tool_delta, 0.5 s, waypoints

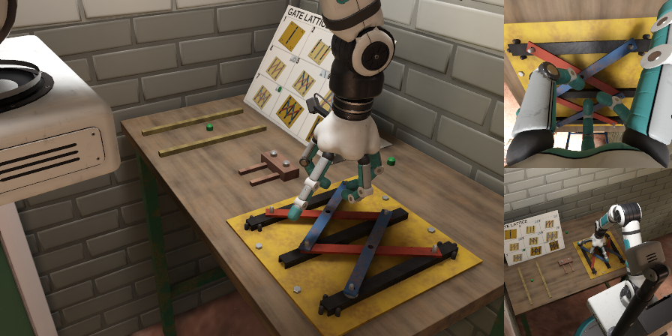R 145 441 657, -4 100 4, 89 5 -44, 27, tips 0 -22 133, 113 -36 129, 13 18 132, -13 18 133, -113 -36 129. Base. Camera 512, 0 52 86, 100 0 0

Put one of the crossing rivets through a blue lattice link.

R606371520495498497499t500500500i499500500m500500500r499500500l500500500
